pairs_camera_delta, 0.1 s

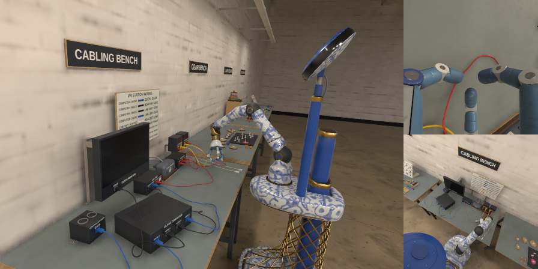R 105 184 1711, 2 94 -34, -81 -18 -56, 24, tips 0 -20 133, 17 10 133, -17 10 133. Base. Camera 702, 6 -97 -24

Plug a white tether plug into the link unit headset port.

position x=+25 y=+0 z=+20 rotation rx=+0.9 ry=-9.1 rz=-2.6 grip=+1 index index_x=+0 index_y=+0 index_z=+0 middle middle_x=+0 middle_y=+0 middle_z=+0 | base forward=+0 left=+0 turn_left=+0.0
